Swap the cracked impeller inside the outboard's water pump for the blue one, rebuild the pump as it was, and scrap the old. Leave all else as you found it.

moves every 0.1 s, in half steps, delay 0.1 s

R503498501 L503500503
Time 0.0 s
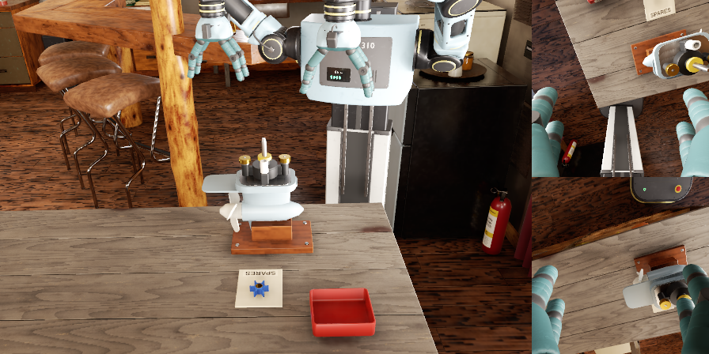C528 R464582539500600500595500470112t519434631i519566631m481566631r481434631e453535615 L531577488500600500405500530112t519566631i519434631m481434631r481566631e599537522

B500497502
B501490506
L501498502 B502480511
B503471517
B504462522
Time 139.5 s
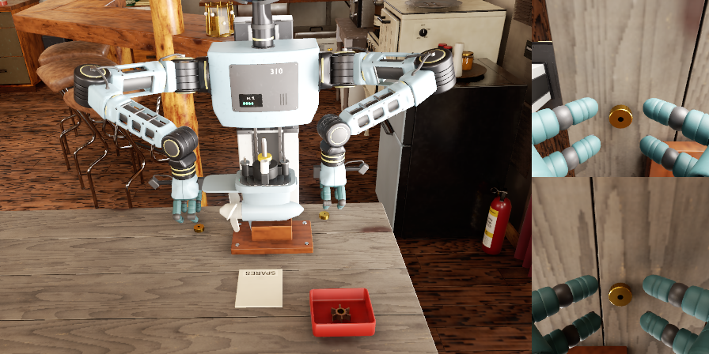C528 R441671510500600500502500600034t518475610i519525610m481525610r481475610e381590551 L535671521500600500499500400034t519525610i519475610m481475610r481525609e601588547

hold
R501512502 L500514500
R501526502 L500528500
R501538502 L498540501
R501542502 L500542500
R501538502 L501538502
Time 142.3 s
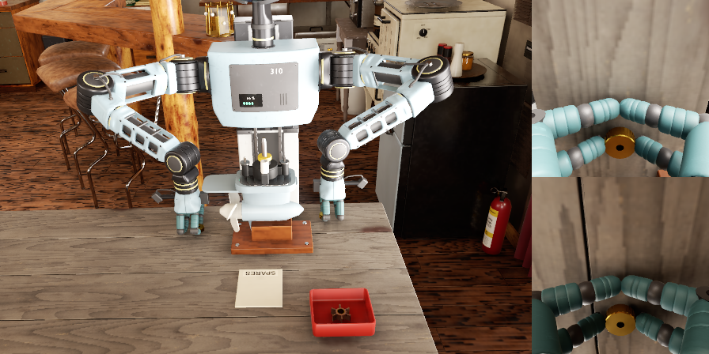C528 R441681510500600500502500600000t518494609i519508609m481520609r481480609e383595548 L534681521500600500498500400000t519506609i519492609m481480609r481520609e599593545

R498494501t500501497i500497496m500495497r500505497 L501494502t500498497i500504496m500506497r500494497
R498484501t500503497i500495495m500493496r500507496 L501484502t500497497i500505495m500507496r500493496
R501464502e496482506 L501466502t500497498i500505497m500506497
R502446504m500494497r500506497e495476509 L499448503i500504497r500494497
R501422502e491468515 L499422503
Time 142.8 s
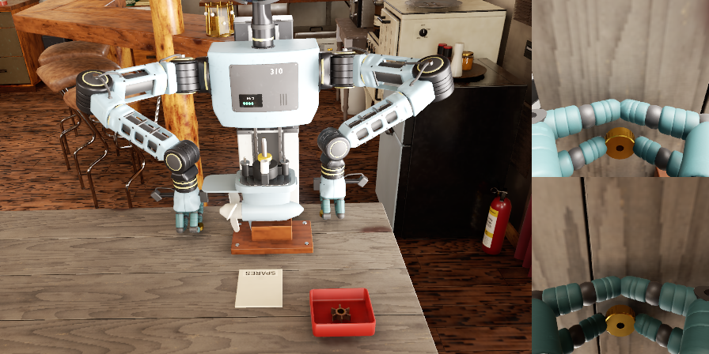C528 R441680510500600500502500600000t518495608i519507608m481519608r481481608e382594549 L535680520500600500498500400000t518506607i519494607m481481608r481518608e600592545

R499396503t500502498e491464519 L501398502
R501376502e487456525 L501378502
R501364502 L501368502
R501360502t500500501i500500499m500499500r500501500 L499362503t500500501i500499500m500501499r500499499e507450525
R501360502t500499501i500501500 L500360504t500501500e502450523
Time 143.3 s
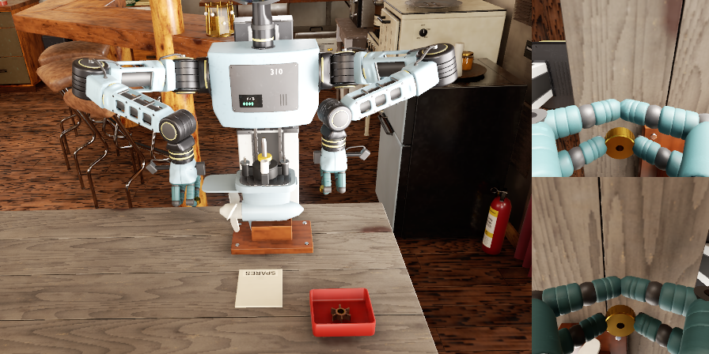C528 R441657510500600499502501600000t519495608i519507608m481519608r481481608e380585554 L535658520500600499498499400000t518506608i519494607m481481608r481518608e603585550

R501360502t500499500 L499360503e498450521
R503360501i500499499m500498499r500502499 L498360501r500498499e491452515
R516368497t500501499i500497499m500497498r500503498 L490368492t500498499i500503498m500504498r500496498
R533382490t500503498i500495497m500494497r500506497 L476382480t500496498i500505497m500507497r500494497
R559408480t500504498i500495497m500494496r500506496 L455406463i500505497
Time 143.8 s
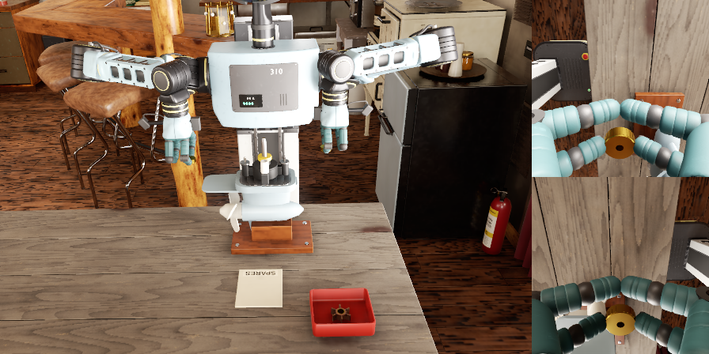C528 R442628510500600499502501600000t519493608i519508608m481519609r481481609e381576557 L534628520500600499498499400000t518507608i519492608m481481608r481519608e603574555

R585436469t500501500i500499500m500498499r500502499 L435432444t500500501i500501500m500501499r500499499
R606462459m500499499r500501499 L417460428
R619484453e604468434 L406482417
R618498456i500499499 L408498421
R604508462t500500499i500500499 L417508432i500501499
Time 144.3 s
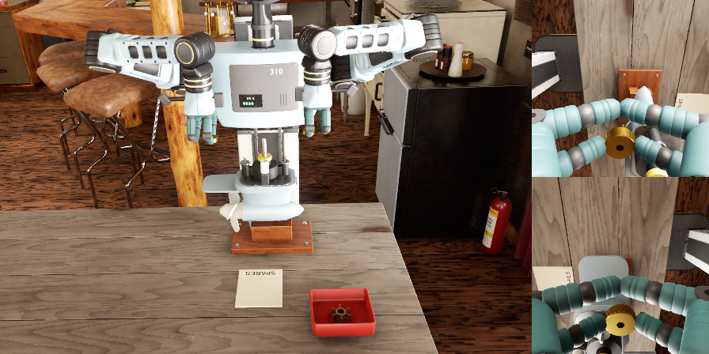C528 R459614503499600501502500600000t519494609i519507608m481519609r481481609e397567546 L521614508500600500498500400000t518506609i519493608m481480608r481519608e587566545

R580518473 L436518450
R551530486i500499499 L459530468
R527530492t500501500 L477530484
R510520498t500502499i500497498m500496498r500504498 L491522495
hold
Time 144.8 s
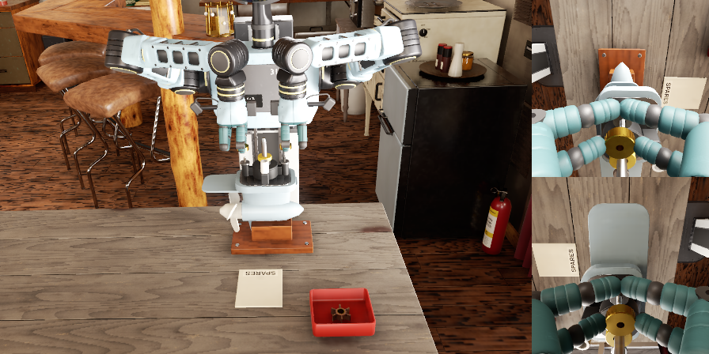C528 R475618497499600500502500600000t519494608i519508608m481519609r481481609e411567538 L508618497500600500498500400000t518506609i519493608m481480608r481519608e574567536

R501502502t500501500i500499500m500498499r500502499
hold
hold
Ri500499499
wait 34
R499504503 L500504500
R499508503 L500508500
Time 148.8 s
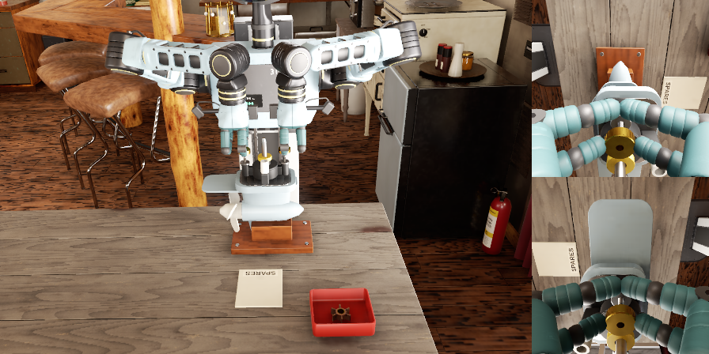C528 R476620497500600500502500600000t519494609i519508608m481519609r481481609e411567538 L508620497500600500498500400000t518506609i519493608m481480608r481519608e574568536

R499512503 L500510500
R499510503 L499510503
R500508504 L499510503e497500499
R500506504 L500508504e498498501
R499506503 L501506502
